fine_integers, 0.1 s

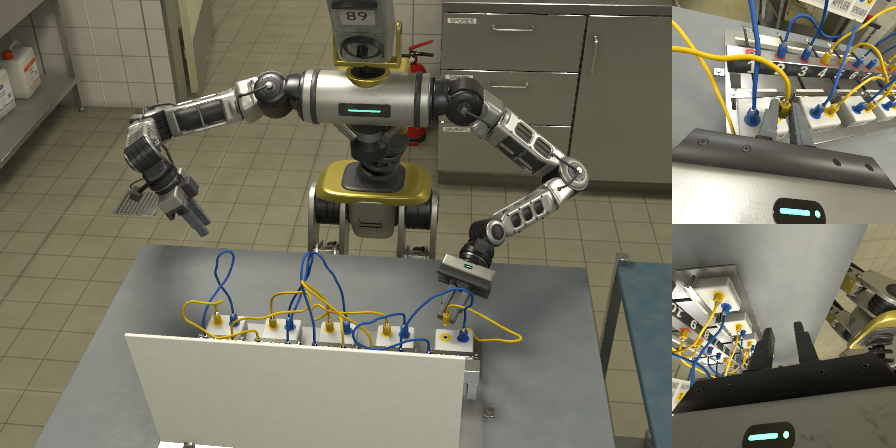R 379 -320 201, -9 47 -88, -98 -18 1, 28. L 489 212 92, 85 -35 -40, -35 -93 9, 15. Base. Camera 1820 221 1240, -81 -14 -57, -15 99 -4
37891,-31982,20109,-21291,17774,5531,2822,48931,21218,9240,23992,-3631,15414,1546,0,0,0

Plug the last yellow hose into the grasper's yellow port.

37883,-31986,20119,-21293,17776,5529,2822,50026,21319,8652,23567,-4264,16610,0,11,1,0
